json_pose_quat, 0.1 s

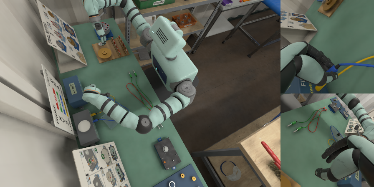R 415 -297 203, 0 0 -100, 0 100 0, 23, tips 13 22 104, 18 57 105, 3 57 105. L 574 -30 65, 2 2 -100, 4 100 2, 9, tips 13 -28 104, 17 -48 106, 4 -50 105. Base. Camera 551 390 859, -27 -35 -90, -90 43 10
{"right": {"position": [0.415, -0.297, 0.203], "rotation": [0.002, 0.001, 1.000, -0.001], "gripper": 0.023, "thumb": [0.013, 0.022, 0.104], "index": [0.018, 0.057, 0.105], "middle": [0.003, 0.057, 0.105]}, "left": {"position": [0.574, -0.030, 0.065], "rotation": [0.010, 0.020, 1.000, 0.008], "gripper": 0.009, "thumb": [0.013, -0.028, 0.104], "index": [0.017, -0.048, 0.106], "middle": [0.004, -0.050, 0.105]}, "base": [0.000, 0.000, 0.000]}

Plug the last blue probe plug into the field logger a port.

{"right": {"thumb": [0.013, 0.021, 0.104], "middle": [0.003, 0.058, 0.105]}, "left": {"position": [0.575, -0.066, 0.054], "rotation": [0.014, -0.001, 1.000, 0.002], "gripper": 0.000, "thumb": [0.015, -0.044, 0.099], "index": [0.017, -0.037, 0.102], "middle": [0.004, -0.044, 0.102]}}
